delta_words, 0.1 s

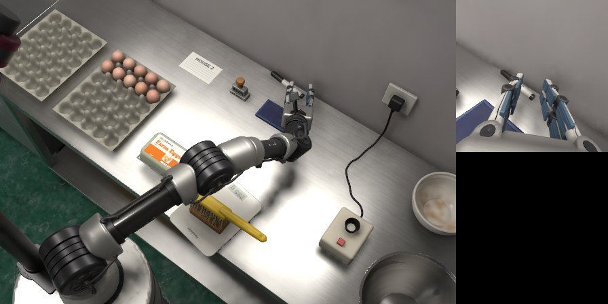R 218 1332 947, 16 34 93, 98 0 -17, 44. Camera 1391, 0 87 48, 100 0 0

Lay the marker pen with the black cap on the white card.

R right 2 down 16 away 10
